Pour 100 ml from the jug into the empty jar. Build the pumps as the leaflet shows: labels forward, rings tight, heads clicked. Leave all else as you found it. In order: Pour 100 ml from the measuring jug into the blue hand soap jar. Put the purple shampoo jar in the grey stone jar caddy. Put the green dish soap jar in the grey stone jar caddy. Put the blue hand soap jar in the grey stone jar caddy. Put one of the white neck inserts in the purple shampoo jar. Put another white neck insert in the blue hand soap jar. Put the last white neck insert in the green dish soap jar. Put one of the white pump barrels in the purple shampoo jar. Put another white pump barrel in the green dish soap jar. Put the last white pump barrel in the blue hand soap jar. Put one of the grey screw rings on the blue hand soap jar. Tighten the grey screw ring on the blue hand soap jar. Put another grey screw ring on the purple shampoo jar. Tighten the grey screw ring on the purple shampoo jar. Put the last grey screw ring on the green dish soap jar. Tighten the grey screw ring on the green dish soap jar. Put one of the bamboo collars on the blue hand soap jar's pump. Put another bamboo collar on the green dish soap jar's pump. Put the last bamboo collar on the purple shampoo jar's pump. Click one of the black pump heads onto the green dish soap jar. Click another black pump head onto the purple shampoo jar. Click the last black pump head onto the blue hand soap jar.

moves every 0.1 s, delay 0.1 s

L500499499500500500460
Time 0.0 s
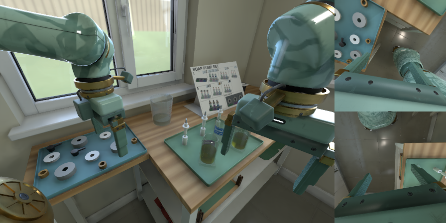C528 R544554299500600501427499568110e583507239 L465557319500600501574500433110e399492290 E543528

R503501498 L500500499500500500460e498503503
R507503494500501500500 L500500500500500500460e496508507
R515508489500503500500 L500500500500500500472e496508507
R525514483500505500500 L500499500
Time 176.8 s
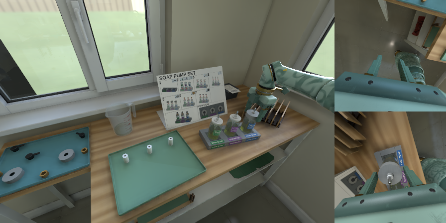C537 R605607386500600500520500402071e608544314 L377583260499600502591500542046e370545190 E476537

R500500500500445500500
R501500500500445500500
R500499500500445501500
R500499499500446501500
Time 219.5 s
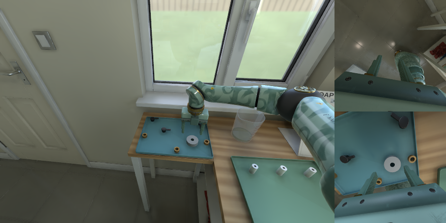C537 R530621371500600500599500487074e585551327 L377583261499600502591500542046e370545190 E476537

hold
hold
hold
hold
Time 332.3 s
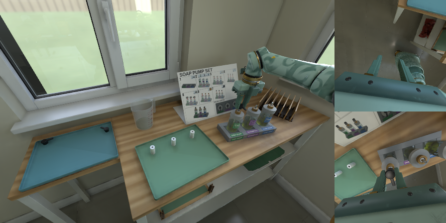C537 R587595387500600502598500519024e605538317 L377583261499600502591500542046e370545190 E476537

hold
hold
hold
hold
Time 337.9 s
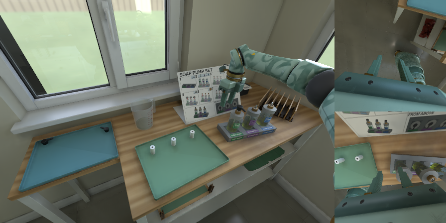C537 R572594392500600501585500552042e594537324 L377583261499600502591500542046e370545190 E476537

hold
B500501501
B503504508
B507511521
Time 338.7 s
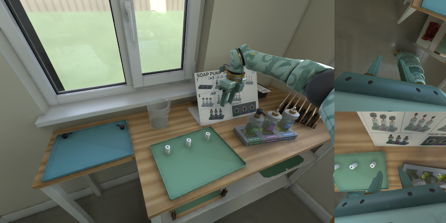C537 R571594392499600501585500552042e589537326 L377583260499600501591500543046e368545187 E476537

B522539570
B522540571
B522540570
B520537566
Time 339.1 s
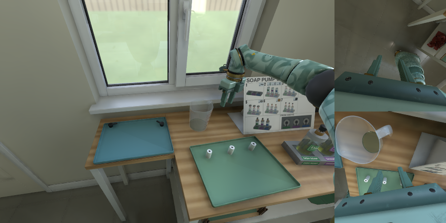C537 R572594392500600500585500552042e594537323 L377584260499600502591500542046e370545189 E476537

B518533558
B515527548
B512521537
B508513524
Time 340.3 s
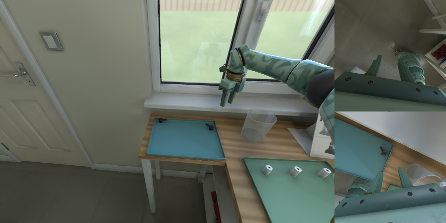C537 R572594392500600501585500552042e594537324 L377584261499600502591500542046e370545190 E476537

hold
hold
hold
hold
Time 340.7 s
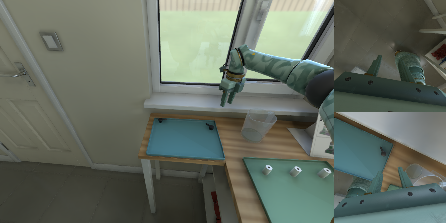C537 R572594392500600501585500552042e594537324 L377584261499600502591500542046e370545190 E476537

hold
hold
hold
hold
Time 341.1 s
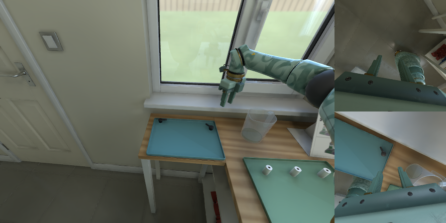C537 R572594392500600501585500552042e594537324 L377584261499600502591500542046e370545190 E476537

hold
hold
R497504500500497500500
R492510501500493500500
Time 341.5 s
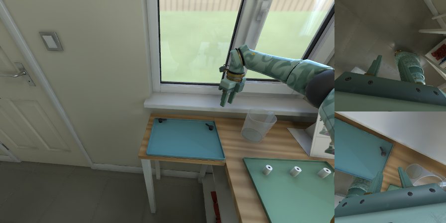C537 R572594392500600501585500552042e594537324 L377583261499600502591500542046e370545190 E476537

R485519503500487500500
R481527504500481500500
R483535503500478500500
R488540502500477500500
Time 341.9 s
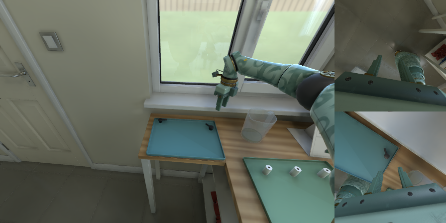C537 R566602394500600500574500567042e590540326 L377584261499600502591500542046e370545190 E476537

R494541501500478500500
R497539501501481500500
R498529500501489500500
R500518499
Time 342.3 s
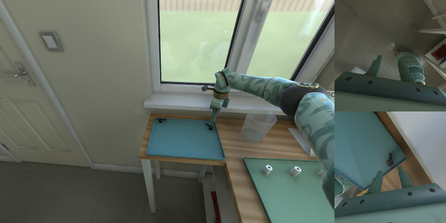C537 R563619394500600500549500587042e585548328 L377583261499600502591500542046e370545190 E476537

R500507500
R500502500500500500500
hold
hold
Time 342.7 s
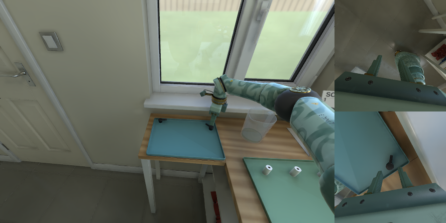C537 R563624395501600501546499589042e584551328 L377583261499600502591500542046e370545190 E476537

hold
hold
hold
hold
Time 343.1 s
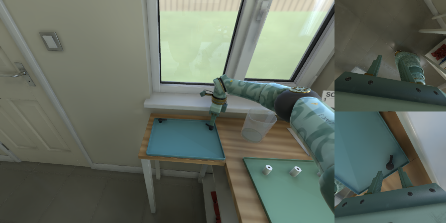C537 R563624394501600500546499589042e584551328 L377583261499600502591500542046e370545190 E476537

hold
hold
hold
hold
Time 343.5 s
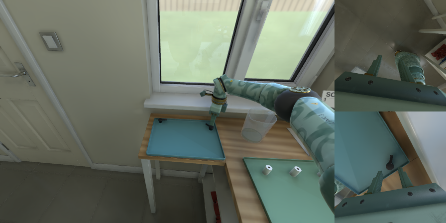C537 R563624394501600500546499589042e584551328 L377583261499600502591500542046e370545190 E476537

hold
hold
R500504499500501500500
R500510499
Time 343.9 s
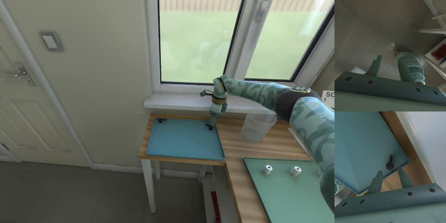C537 R563624394501600500546499589042e584551328 L377583261499600502591500542046e370545190 E476537

R499518500500501500500
R499522500
R500519499500501500500
R501512500
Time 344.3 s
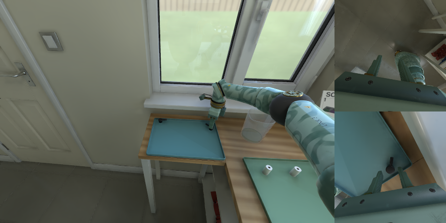C537 R562631394501600500548500588042e582555328 L377584261499600502591500542046e370545190 E476537

R501505500
hold
hold
hold
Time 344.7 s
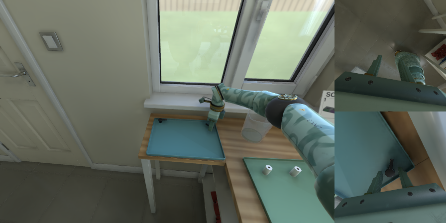C537 R563634394501600500548499588042e581557328 L377583261499600502591500542046e370545190 E476537

hold
hold
R500500500500500500460
R500500500500500500460
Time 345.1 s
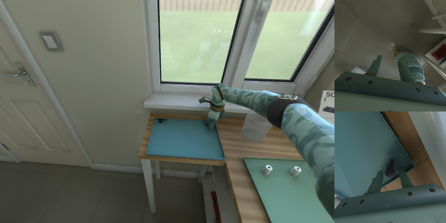C537 R563634394501600500548499588042e581557328 L377583261499600502591500542046e370545190 E476537

R500500499500500500460
hold
R500499500
hold
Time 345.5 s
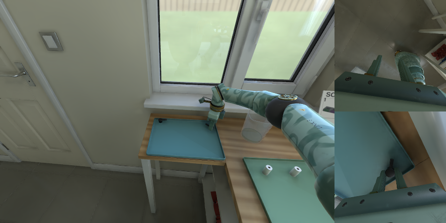C537 R562635394501600500548499588024e581557328 L377584261499600502591500542046e370545190 E476537

hold
hold
hold
hold
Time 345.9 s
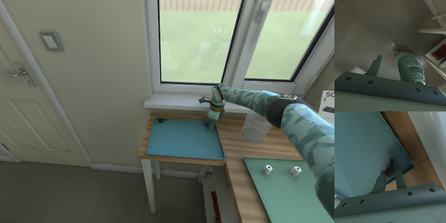C537 R562634395501600500548499588024e580557328 L377583261499600502591500542046e370545190 E476537

hold
hold
hold
hold
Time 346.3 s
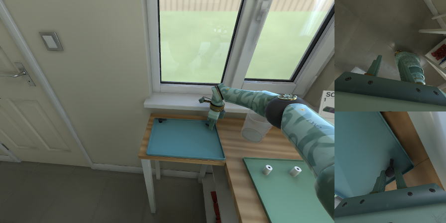C537 R562634395501600500548499588024e580557328 L377583261499600502591500542046e370545190 E476537

R500494499
R500486499
R501477500
R501472500500501500500
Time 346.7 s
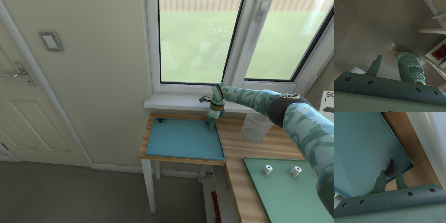C537 R562632394501600500548499588024e582555328 L377584261499600502591500542046e370545190 E476537

R500476500500509500500
R501482499500519500500
R501484499500528500500
R500482500500535500500
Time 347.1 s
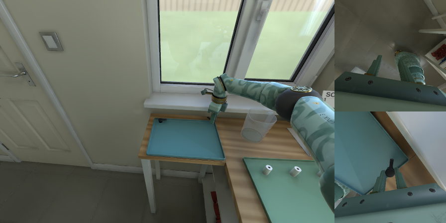C537 R562622394501600501560499580024e585550328 L377584261499600502591500542046e370545190 E476537

R500479499500542500500
R501476499500548500500
R501474500500551500500
R502475500500551500500
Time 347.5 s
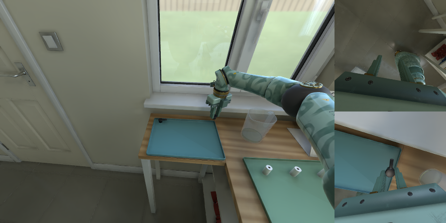C537 R563615394501600501592499540024e587547327 L377584261499600502591500542046e370545190 E476537

R502475499500551500500
R502475499500551500500
R503475499500551500500
R504476499500551500500
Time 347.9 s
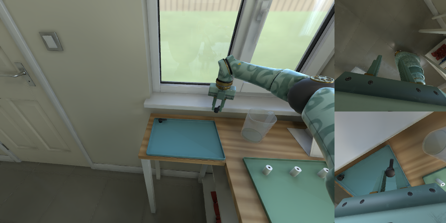C537 R563603394500600501590500457024e588543327 L377583261499600502591500542046e370545190 E476537

R506478498499549500500
R510480497499548500500
R514485497500545500500
R517490496500542500500
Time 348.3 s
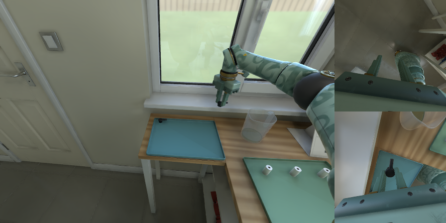C537 R566593394500600500538500407024e590540326 L377584261499600502591500542046e370545190 E476537

R516493496500535500500
R512494497500528500500
R508496498500519500500
R505497499500511500500
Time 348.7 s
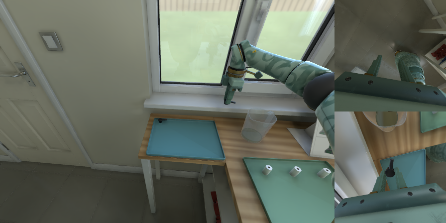C537 R572590392500600500490500401024e594539324 L377583261499600502591500542046e370545190 E476537

R502499499500505500500
hold
hold
hold
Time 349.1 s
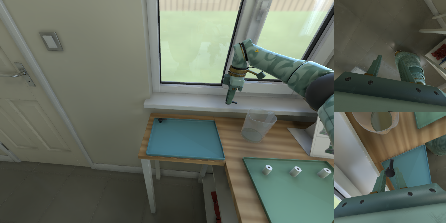C537 R573589392500600500475500403024e595539323 L377583261499600502591500542046e370545190 E476537

hold
hold
hold
B498496495
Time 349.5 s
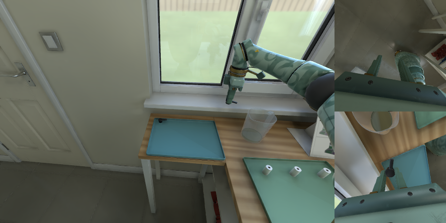C537 R573589392500600500475500403024e595539323 L377583261499600502591500542046e370545190 E476537

B494490486
B490483477
B486476468
B482470460
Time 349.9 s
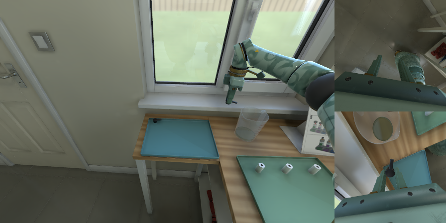C537 R574589392500600500475500403024e596539323 L377584261500600502591500542046e371545190 E476537

B479465453
R502499499 B476461448
B474459444
B474457442
